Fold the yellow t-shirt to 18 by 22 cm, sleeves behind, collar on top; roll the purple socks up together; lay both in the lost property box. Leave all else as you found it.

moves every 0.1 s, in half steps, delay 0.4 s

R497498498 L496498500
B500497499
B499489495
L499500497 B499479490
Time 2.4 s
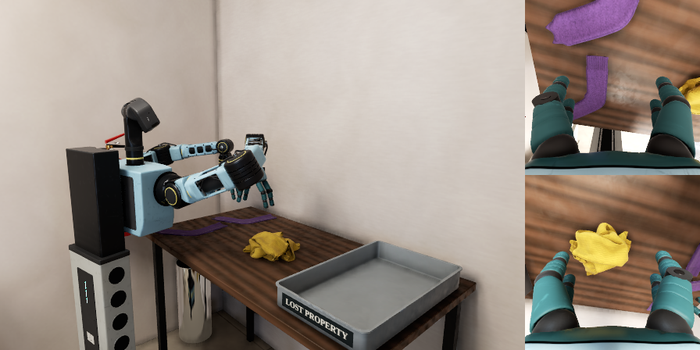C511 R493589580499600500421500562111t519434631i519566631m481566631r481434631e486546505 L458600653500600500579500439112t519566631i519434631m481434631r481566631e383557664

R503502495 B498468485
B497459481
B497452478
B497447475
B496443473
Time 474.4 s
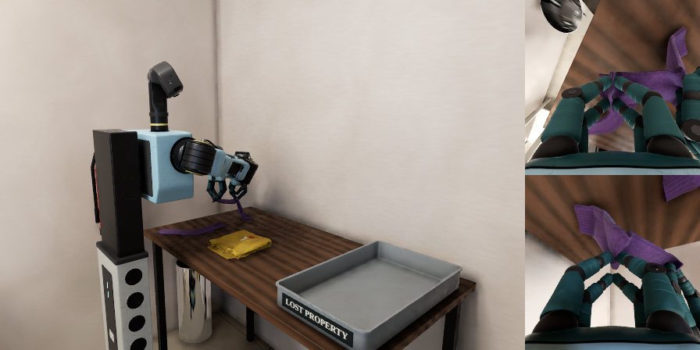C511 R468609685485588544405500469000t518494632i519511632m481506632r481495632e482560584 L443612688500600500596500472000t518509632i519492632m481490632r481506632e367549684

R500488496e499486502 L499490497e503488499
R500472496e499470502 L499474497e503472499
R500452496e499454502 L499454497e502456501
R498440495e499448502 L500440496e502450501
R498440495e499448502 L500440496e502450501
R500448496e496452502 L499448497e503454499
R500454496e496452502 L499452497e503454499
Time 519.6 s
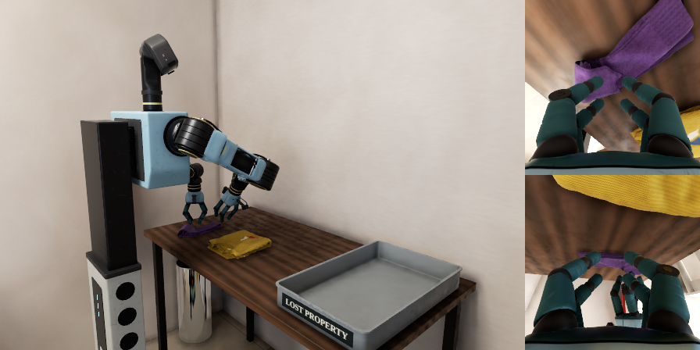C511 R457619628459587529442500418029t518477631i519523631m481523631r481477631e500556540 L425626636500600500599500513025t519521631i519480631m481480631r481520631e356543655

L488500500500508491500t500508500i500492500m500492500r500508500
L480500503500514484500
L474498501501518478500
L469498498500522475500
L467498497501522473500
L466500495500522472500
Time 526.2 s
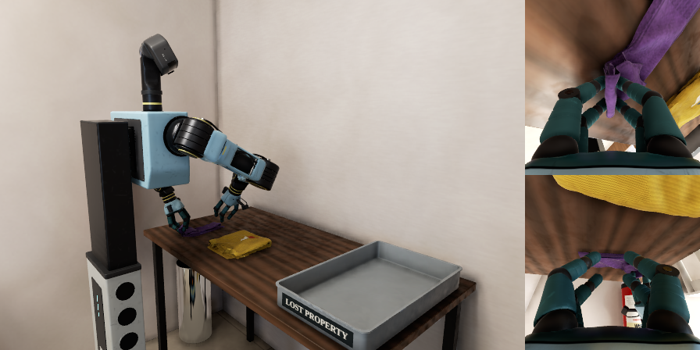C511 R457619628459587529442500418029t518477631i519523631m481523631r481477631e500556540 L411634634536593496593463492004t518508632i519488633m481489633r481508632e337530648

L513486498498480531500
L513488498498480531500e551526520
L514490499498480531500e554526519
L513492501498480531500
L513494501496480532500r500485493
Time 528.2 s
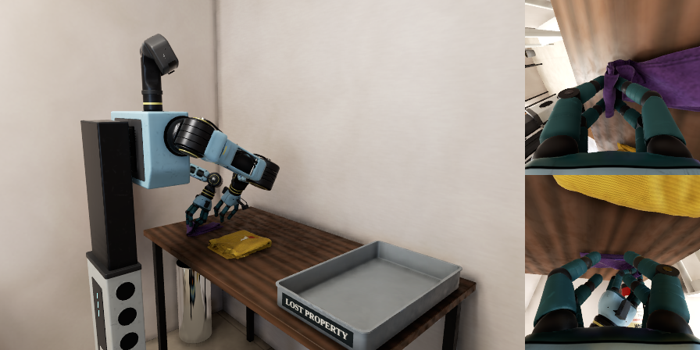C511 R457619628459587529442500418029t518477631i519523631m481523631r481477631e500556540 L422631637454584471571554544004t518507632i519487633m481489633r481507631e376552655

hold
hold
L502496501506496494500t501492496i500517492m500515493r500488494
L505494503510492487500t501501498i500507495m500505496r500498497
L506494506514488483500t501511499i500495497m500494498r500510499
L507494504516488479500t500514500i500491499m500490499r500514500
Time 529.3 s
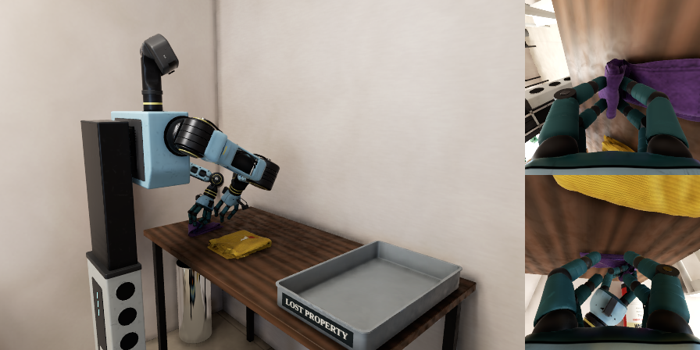C511 R457619628459587529442500418029t518477631i519523631m481523631r481477631e500556540 L425631639460586467565552555015t519516631i519485631m481485631r481514631e377552655

L503498502518500480500r500499500
L503498499513500485500
hold
L501498498
hold
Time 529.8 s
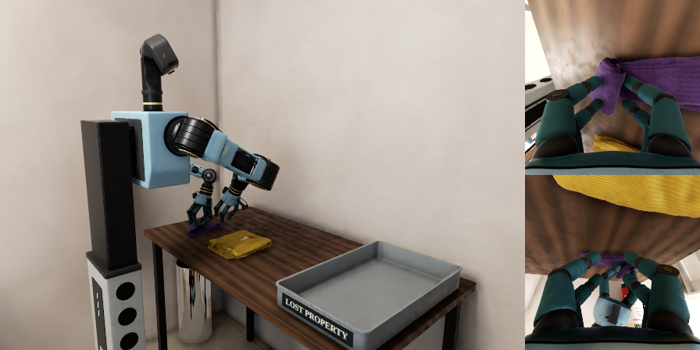C511 R457619628459587529442500418029t518477631i519523631m481523631r481477631e500556540 L427631641476595478570532563029t518523631i519478631m481478631r481523631e369549656

hold
L499494497502500497500
L498490496507498492500
L496484495511496488500
L493478496516494484500
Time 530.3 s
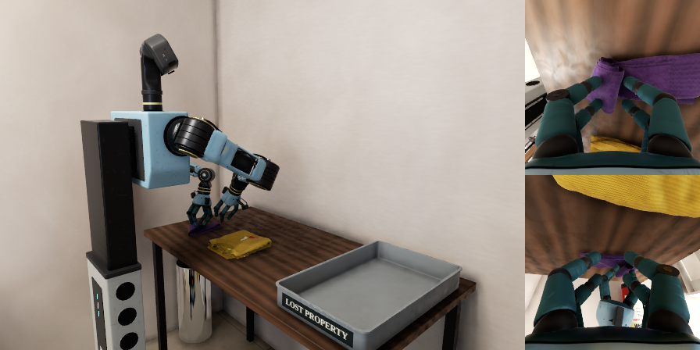C511 R457619628459587529442500418029t518477631i519523631m481523631r481477631e500556540 L427631641482597484572524565028t518522631i519478631m481478631r481522631e366548656

L494476494517494482500
L494476494517494482500
L496480495513496485500
L498484496511498488500
hold
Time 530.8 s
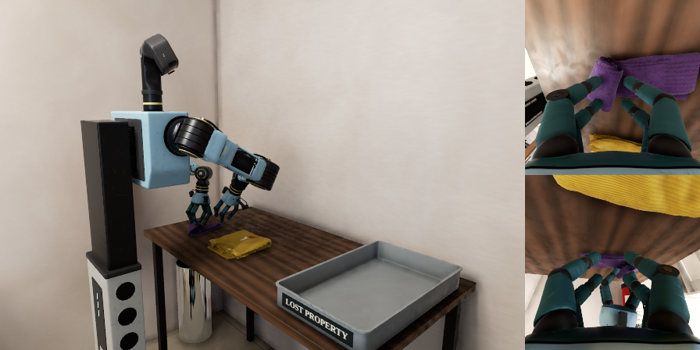C511 R457619628459587529442500418029t518477631i519523631m481523631r481477631e500556540 L427629641489599490572515567028t518522631i519478631m481478631r481522631e362546656

hold
L499498497
hold
hold
hold
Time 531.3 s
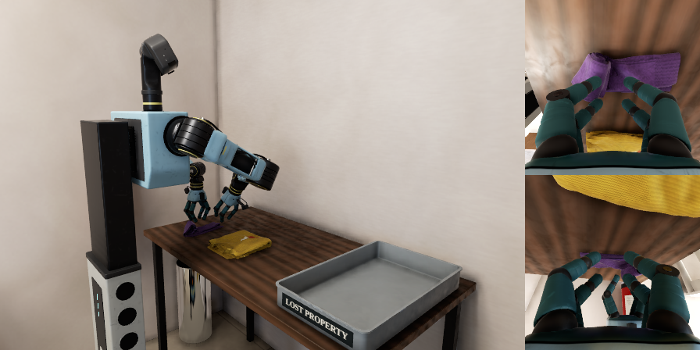C511 R457619628459587529442500418029t518477631i519523631m481523631r481477631e500556540 L426625641500600500571501570028t518522631i519478631m481478631r481522631e356543656

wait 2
L494500494500506500500t500508500i500492500m500492500r500508500
L486500488501514498500
L479500481501526498500
L473498475502534497500
L471500474502538497500
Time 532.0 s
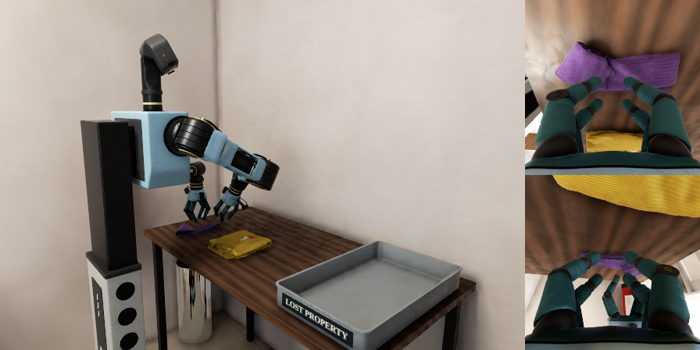C511 R457619628459587529442500418029t518477631i519523631m481523631r481477631e500556540 L426625641500600500571500570028t518522631i519478631m481478631r481522631e356543656

L472500477502540497500
L473502478502540497500
L474504481502540497500
L471508486501540498500
L469510489501540498500
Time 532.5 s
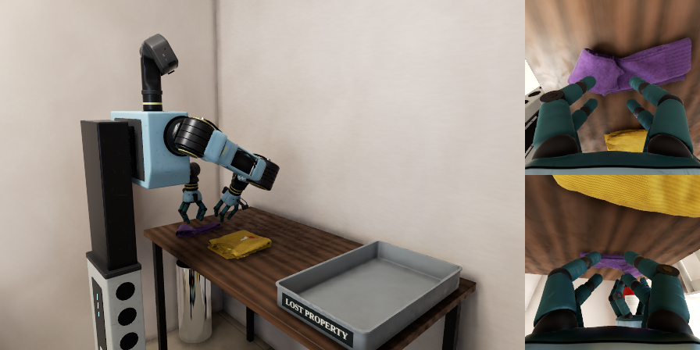C511 R457619628459587529442500418029t518477631i519523631m481523631r481477631e500556540 L421625637502600501585498553044t518530631i519470631m481470631r481530631e352541655

L471514495501540498500
L474518497501538498500
L480526498501528498500
L488532498500516500500
L494530499
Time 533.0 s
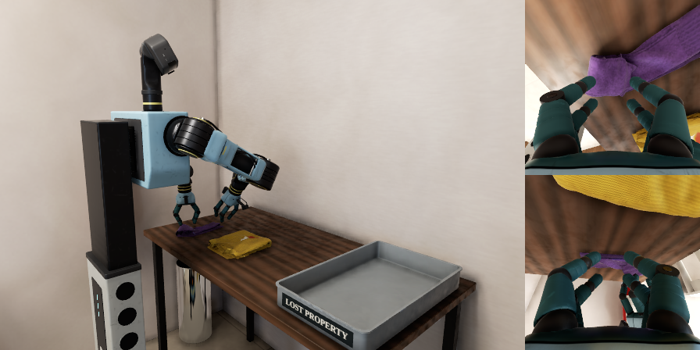C511 R457619628459587529442500418029t518477631i519523631m481523631r481477631e500556540 L415627634504600501597496525044t518530631i519470631m481470631r481530631e348538653

L497522498
L498512496
hold
hold
hold
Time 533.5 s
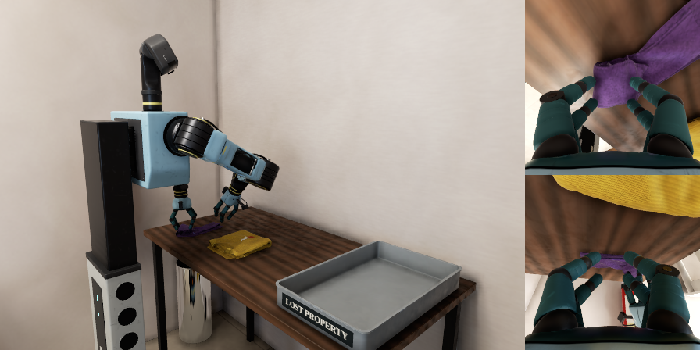C511 R457619628459587529442500418029t518477631i519523631m481523631r481477631e500556540 L412633634505600500599495509044t518530631i519470631m481470631r481530631e346538653

L501500498
L501502498
L501504498
L499506497
L499508497501502498500
L499508497
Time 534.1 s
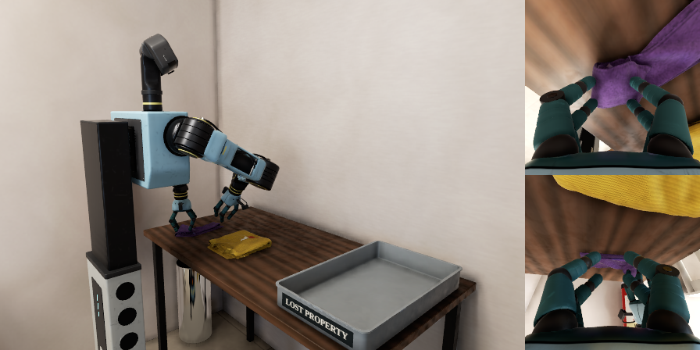C511 R457619628459587529442500418029t518477631i519523631m481523631r481477631e500556540 L412634634505600500599495509044t518530631i519470631m481470631r481530631e347539653

L501508498
L501508498
L501508498
hold
hold
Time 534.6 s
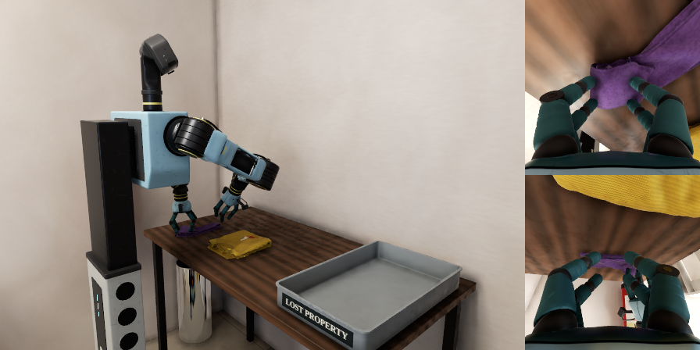C511 R457619628459587529442500418029t518477631i519523631m481523631r481477631e500556540 L412636634506600500600494508044t518530631i519470631m481470631r481530631e347540653

L499500497
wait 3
Lt500499500i500501500m500501500r500499500
Lt500495500i500505500m500505500r500495500
hold
Lt500495500i500505500m500505500
Lt500495500i500505500m500505500r500495500
Lt500495500i500505500m500505500r500495500
